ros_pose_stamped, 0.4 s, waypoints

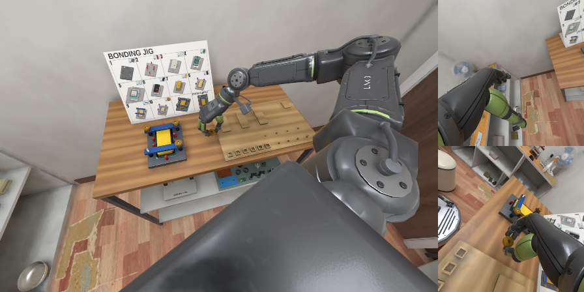R 414 -256 95, -1 -1 -100, 33 94 -1, 20, tips 15 29 124, 24 64 125, 6 63 125, -10 43 56, -22 42 51. L 402 370 476, 0 0 -100, -100 0 0, 96, tips 15 12 123, 21 -106 124, 4 -106 125, -13 -107 122, -28 -104 102. Base. Head -37 56. Camera 79 -42 584, 45 -33 -83, -60 -80 0
right_pose: {position: {x: 0.4141, y: -0.2555, z: 0.0948}, orientation: {x: -0.168, y: -0.986, z: 0.005, w: 0.002}}
right_gripper: {position: 0.0200}
right_thumb: {thumb_x: 0.0147, thumb_y: 0.0288, thumb_z: 0.1241}
right_index: {index_x: 0.0240, index_y: 0.0642, index_z: 0.1254}
right_middle: {middle_x: 0.0058, middle_y: 0.0634, middle_z: 0.1252}
right_ring: {ring_x: -0.0100, ring_y: 0.0429, ring_z: 0.0559}
right_little: {little_x: -0.0218, little_y: 0.0421, little_z: 0.0511}
left_pose: {position: {x: 0.4025, y: 0.3698, z: 0.4761}, orientation: {x: 0.707, y: -0.707, z: -0.001, w: 0.001}}
left_gripper: {position: 0.0960}
left_thumb: {thumb_x: 0.0151, thumb_y: 0.0120, thumb_z: 0.1231}
left_index: {index_x: 0.0211, index_y: -0.1057, index_z: 0.1242}
left_middle: {middle_x: 0.0040, middle_y: -0.1062, middle_z: 0.1253}
left_ring: {ring_x: -0.0125, ring_y: -0.1069, ring_z: 0.1215}
left_little: {little_x: -0.0281, little_y: -0.1044, little_z: 0.1022}
base: {forward: 0.0000, left: 0.0000, turn_left: 0.000}
head: {pan: -0.638, tilt: 0.981}

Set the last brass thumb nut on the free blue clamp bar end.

right_pose: {position: {x: 0.4692, y: -0.1155, z: 0.1085}, orientation: {x: -0.024, y: -1.000, z: 0.003, w: 0.000}}
right_gripper: {position: 0.0053}
right_thumb: {thumb_x: 0.0158, thumb_y: 0.0423, thumb_z: 0.1203}
right_index: {index_x: 0.0227, index_y: 0.0570, index_z: 0.1233}
right_middle: {middle_x: 0.0059, middle_y: 0.0571, middle_z: 0.1228}
right_ring: {ring_x: -0.0103, ring_y: 0.0424, ring_z: 0.0560}
right_little: {little_x: -0.0212, little_y: 0.0416, little_z: 0.0512}
left_pose: {position: {x: 0.4023, y: 0.3705, z: 0.4758}, orientation: {x: 0.707, y: -0.707, z: -0.001, w: 0.001}}
base: {forward: 0.0000, left: 0.0001, turn_left: 0.000}
